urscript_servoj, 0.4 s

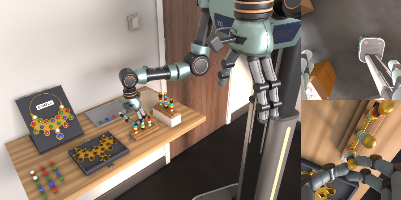R joints 10 -5 85 -5 -95 -142, 472 -202 79, 0 0 -100, -79 61 0, 0, tips 0 -11 129, 12 14 131, -12 0 127. L joints 16 99 129 -73 97 -52, 349 385 495, 0 0 -100, 0 -100 0, 126, tips 0 75 145, 12 -74 147, -12 -74 147. Torso joints 896. Base. Camera 630 745 739, -22 -84 -49, -95 29 -8
servoj([0.1669, -0.0918, 1.4917, -0.0882, -1.6536, -2.4737]) # right
rq_move(254) # right
set_thumb([0.000, -0.011, 0.129]) # right
set_index([0.012, 0.014, 0.131]) # right
set_middle([-0.012, 0.000, 0.127]) # right
servoj([0.2838, 1.7312, 2.2435, -1.2696, 1.6948, -0.9023]) # left
rq_move(0) # left
set_thumb([0.000, 0.075, 0.145]) # left
set_index([0.012, -0.074, 0.147]) # left
set_middle([-0.012, -0.074, 0.147]) # left
set_torso([0.896])
set_base([0.000, 0.000, 0.0000])

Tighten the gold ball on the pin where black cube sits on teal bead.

servoj([0.1608, -0.0922, 1.4970, -0.0937, -1.6605, -2.4824]) # right
rq_move(255) # right
set_thumb([0.000, -0.004, 0.125]) # right
set_index([0.012, 0.003, 0.126]) # right
set_middle([-0.012, 0.001, 0.127]) # right
servoj([0.2834, 1.7321, 2.2437, -1.2691, 1.6940, -0.9023]) # left
set_base([0.000, 0.000, -0.0003])
